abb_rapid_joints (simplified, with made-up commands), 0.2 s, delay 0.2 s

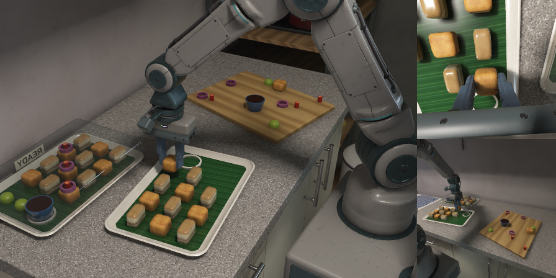R joints -39 25 -23 110 12 47 -92, 498 158 56, 1 -1 -100, 98 20 0, 32. Torso joints 518. Camera -81 850 682, 48 -70 -53, -82 -57 0
MoveAbsJ [-38.6,24.8,-23.0,110.1,12.3,47.3,-92.1], v10, fine, tool0;
g_MoveTo 32.3;
Set_torso [518.1];

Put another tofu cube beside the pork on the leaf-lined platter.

MoveAbsJ [-37.4,27.4,-21.5,111.5,13.6,43.4,-93.1], v60, fine, tool0;
g_MoveTo 30.9;
